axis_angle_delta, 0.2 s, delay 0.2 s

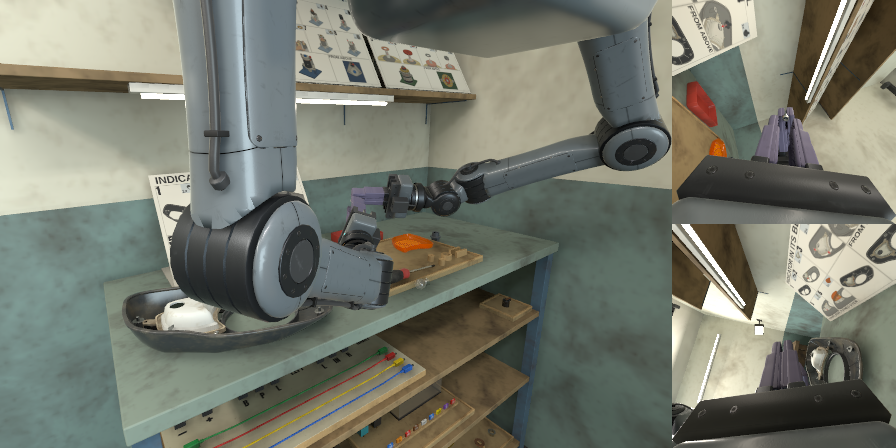R 404 -135 1067, 52 85 7, 35 -14 -92, 3. L 374 -108 1048, 74 -56 37, -49 -7 87, 18. Base. Camera -224 364 1217, 79 -55 -26, -58 -82 -2

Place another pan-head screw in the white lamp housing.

right position: 0.0 0.0 0.0; gripper: 0.3
left position: 0.8 -1.0 0.5; rotation: -0.34 0.15 0.93 5.7
